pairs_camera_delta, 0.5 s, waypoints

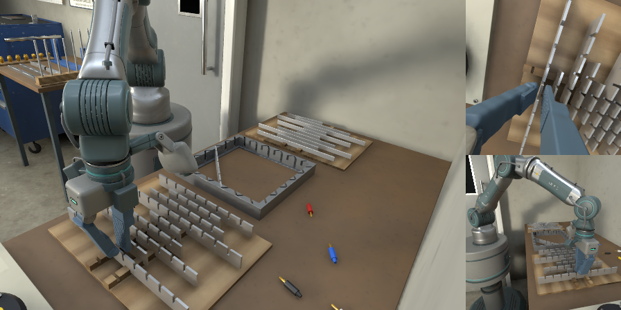R -194 154 541, -6 88 48, 62 -34 71, 11. Base. Camera 1273, 6 -88 -47

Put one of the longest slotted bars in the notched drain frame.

position x=-3 y=+20 z=+9 rotation rx=+0.0 ry=+0.0 rz=+0.0 | base forward=+0 left=+1 turn_left=+0.0
